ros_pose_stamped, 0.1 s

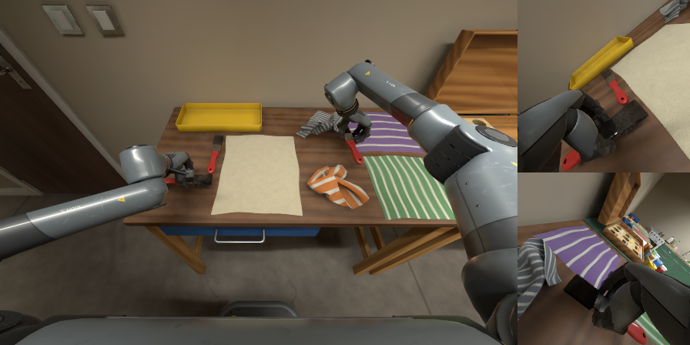R 692 -336 917, 0 -1 -100, 9 -100 1, 30, tips 16 22 123, 26 69 124, 6 70 125, -14 65 121. L 503 232 903, 0 0 -100, -100 -3 0, 30, tips 16 -22 123, 25 -68 125, 6 -69 125, -14 -63 121. Base. Head 0 52. Camera 126 1 1416, 62 0 -79, 0 -100 0
right_pose: {position: {x: 0.6920, y: -0.3363, z: 0.9166}, orientation: {x: 0.999, y: 0.044, z: 0.001, w: 0.004}}
right_gripper: {position: 0.0305}
right_thumb: {thumb_x: 0.0163, thumb_y: 0.0223, thumb_z: 0.1231}
right_index: {index_x: 0.0255, index_y: 0.0688, index_z: 0.1243}
right_middle: {middle_x: 0.0056, middle_y: 0.0697, middle_z: 0.1246}
right_ring: {ring_x: -0.0142, ring_y: 0.0654, ring_z: 0.1209}
left_pose: {position: {x: 0.5026, y: 0.2323, z: 0.9029}, orientation: {x: -0.716, y: 0.698, z: -0.001, w: 0.000}}
left_gripper: {position: 0.0305}
left_thumb: {thumb_x: 0.0164, thumb_y: -0.0215, thumb_z: 0.1234}
left_index: {index_x: 0.0254, index_y: -0.0681, index_z: 0.1250}
left_middle: {middle_x: 0.0056, middle_y: -0.0689, middle_z: 0.1247}
left_ring: {ring_x: -0.0140, ring_y: -0.0633, ring_z: 0.1206}
base: {forward: 0.0000, left: 0.0000, turn_left: 0.000}
head: {pan: 0.002, tilt: 0.907}

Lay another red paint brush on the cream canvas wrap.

right_pose: {position: {x: 0.6809, y: -0.3340, z: 0.9381}, orientation: {x: 0.994, y: 0.108, z: 0.001, w: 0.002}}
right_gripper: {position: 0.0155}
right_thumb: {thumb_x: 0.0177, thumb_y: 0.0372, thumb_z: 0.1198}
right_index: {index_x: 0.0246, index_y: 0.0601, index_z: 0.1222}
right_middle: {middle_x: 0.0056, middle_y: 0.0651, middle_z: 0.1228}
right_ring: {ring_x: -0.0143, ring_y: 0.0648, ring_z: 0.1207}
left_pose: {position: {x: 0.5094, y: 0.1990, z: 0.9082}, orientation: {x: -0.713, y: 0.701, z: -0.001, w: 0.000}}
left_gripper: {position: 0.0158}
left_thumb: {thumb_x: 0.0178, thumb_y: -0.0372, thumb_z: 0.1202}
left_index: {index_x: 0.0245, index_y: -0.0586, index_z: 0.1228}
left_middle: {middle_x: 0.0056, middle_y: -0.0642, middle_z: 0.1233}
left_ring: {ring_x: -0.0142, ring_y: -0.0617, ring_z: 0.1202}
base: {forward: 0.0000, left: 0.0000, turn_left: -0.001}
head: {pan: 0.004, tilt: 0.906}
